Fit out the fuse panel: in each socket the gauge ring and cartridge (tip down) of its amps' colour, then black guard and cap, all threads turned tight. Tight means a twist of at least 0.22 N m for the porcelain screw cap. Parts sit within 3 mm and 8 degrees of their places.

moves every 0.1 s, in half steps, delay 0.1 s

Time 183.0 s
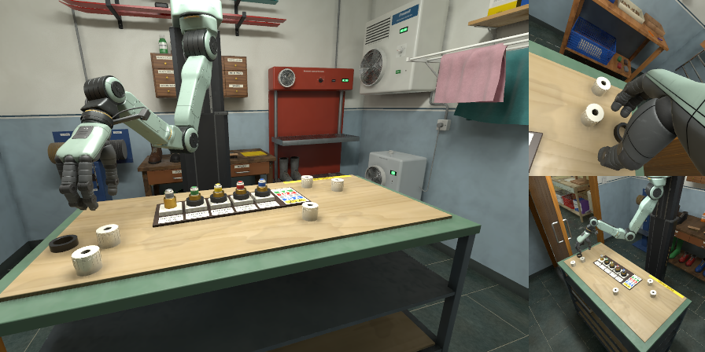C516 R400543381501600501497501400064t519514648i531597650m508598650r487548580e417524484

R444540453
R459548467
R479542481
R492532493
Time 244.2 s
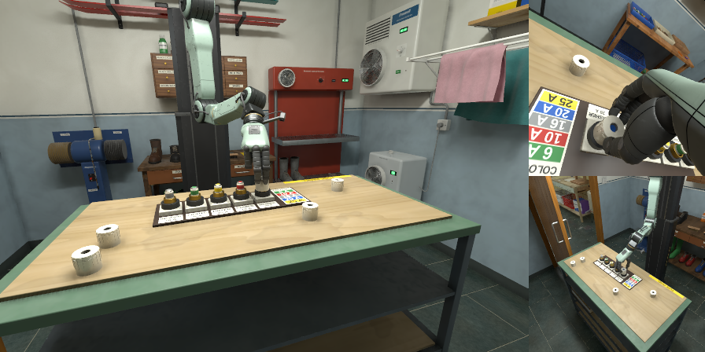C516 R493547434501600500497500400032t519530648i531582650m508580649r486552568e433500529

R503500499501542503500
R503500499502538501500
R503500499502538501500
R503500499501536503500t508530491
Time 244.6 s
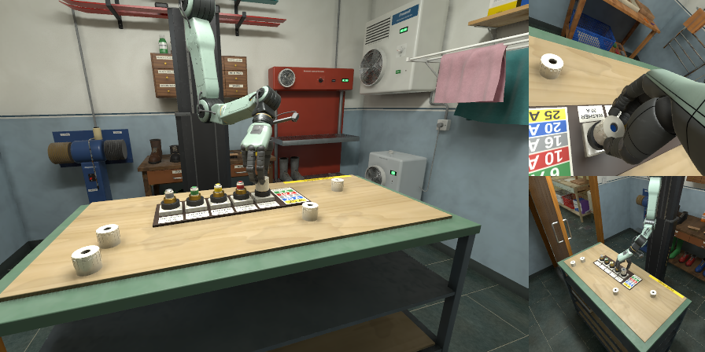C516 R494547434501600500463500407032t517530648i531582650m508581650r486552568e439499524

R502500501501536503500
R500500500502526501500t511531490i498486496m499485494
hold
hold
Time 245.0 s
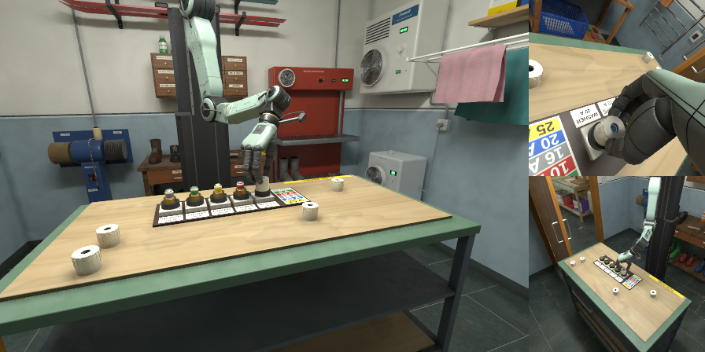C516 R494547434500600500442500419032t514530648i531581650m508581650r486552568e444498520

R500500500500516500500
R500500500500530500500t514531491
R500500500502536501500
R503498499502534501500
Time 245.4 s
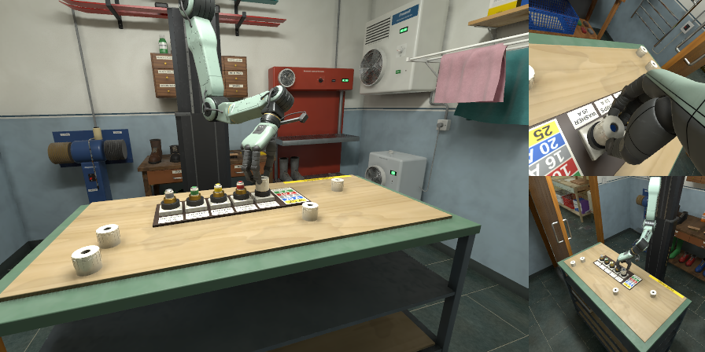C516 R494548435500600499433500425031t514530648i532581650m508580649r486552568e447497518

R504498498500522500500t516530490i497485496m500487495
hold
R501498498
Rt519530490m499487495
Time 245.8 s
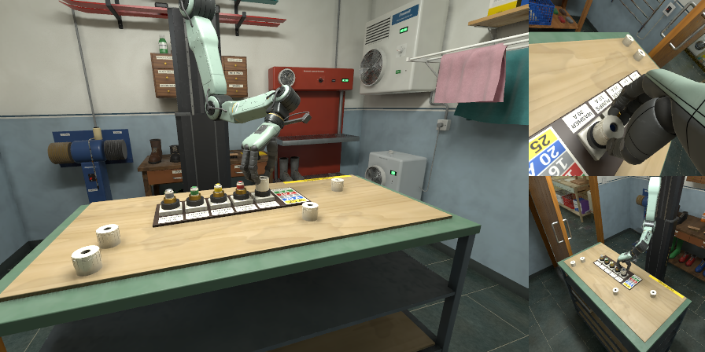C516 R494547435500600500423500436030t513531648i532581650m508580649r486552568e450496515

Rt514523494i497488497m499490496
Rt505508499i499496499m500497499
R502500497500500500500t500499500i500500499m501500500
R502500497500502500500i500501500m501501500
Rt501500500
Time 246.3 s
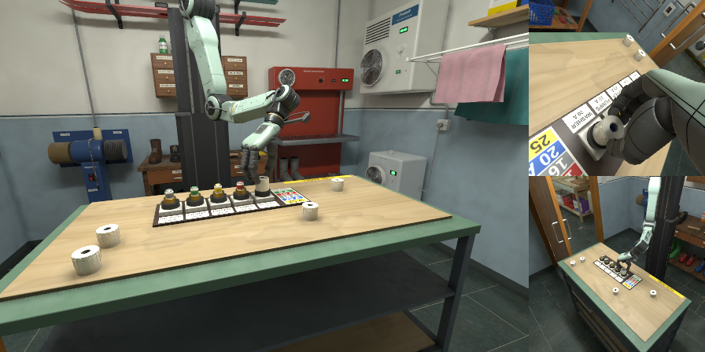C516 R494547435500600499423500436032t512530648i532582650m508581649r486552568e450496515

Rt502500500i500501500m500501500
R503500499501498498500t502498500i500503500m500503500
Rt505494500i500506500m500507500r500499503
R501498498502496501500t507490500i499509500m500512500r500499506
